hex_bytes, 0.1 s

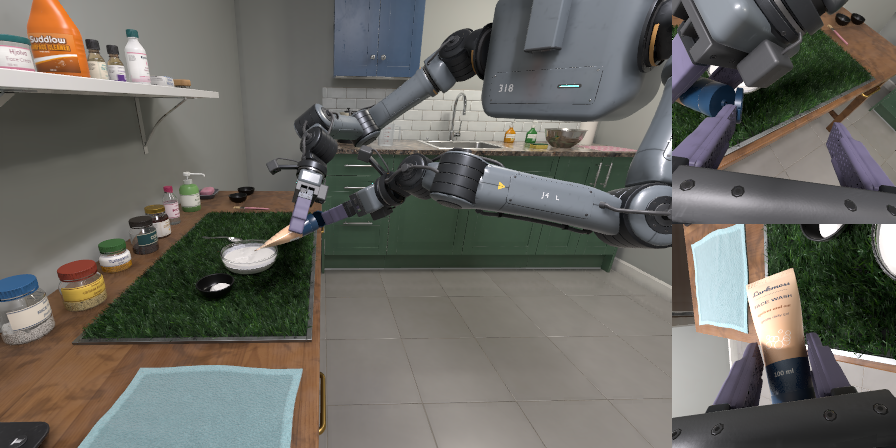R -84 256 655, -22 78 -58, -21 55 81, 46. L 19 227 710, -66 50 56, 61 -8 79, 94. Base. Camera 1176, 1 35 94, 100 -2 0

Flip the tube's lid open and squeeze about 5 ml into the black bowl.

80080080080080080091B7FD830839800800800000800800800
